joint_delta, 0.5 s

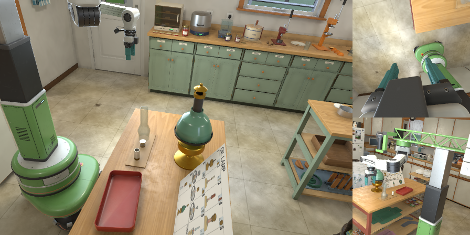R joints -124 88 97 133 -83 -87 -4, 470 251 342, -1 0 -100, -8 -100 0, 74. Torso joints 610. Base. Camera 782 -1098 840, 0 83 -56, 99 6 9

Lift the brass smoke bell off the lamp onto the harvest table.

R781434509490554467267500 B500500500
